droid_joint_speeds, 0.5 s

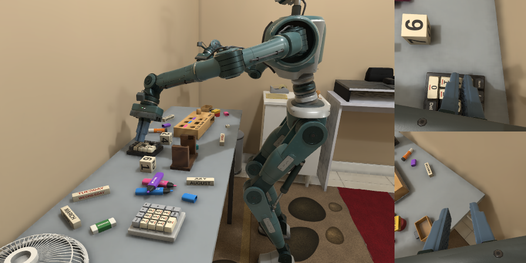R joints 30 41 -6 98 -100 83 -37, 535 -266 209, 43 63 -64, 82 -57 0, 29. L joints 75 50 -92 66 -125 77 101, 563 493 67, 12 50 -86, 97 -25 0, 6. Torso joints 393. Base. Camera 163 1322 426, 21 -91 -35, -98 -22 0

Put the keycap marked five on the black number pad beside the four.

[-0.01, 0.00, 0.00, 0.00, 0.00, 0.00, 0.00, 0.74, 0.07, 0.26, -0.08, 0.33, 0.08, -0.32, -0.57, 0.74, 0.001, 0.000, 0.000, 0.000]
